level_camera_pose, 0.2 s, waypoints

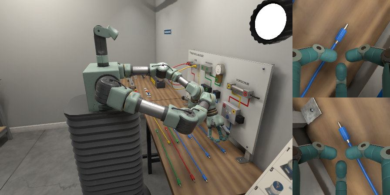R 392 563 775, 28 88 -38, -53 47 71, 16, tips 0 -16 132, 14 8 133, -14 8 132. L 327 562 1124, 9 88 46, 17 -47 87, 16, tips 0 16 132, 14 -8 132, -14 -8 132. Base. Camera 610, -1 35 93, 100 4 0
R598641444528588462447547571016t500500500i500500500m500500500 L582641531509588546517453587016t500500500i500500500m500500500 B500500500

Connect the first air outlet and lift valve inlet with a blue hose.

R598642444528588462447547571016m501500500 L582642531509588546517453587016
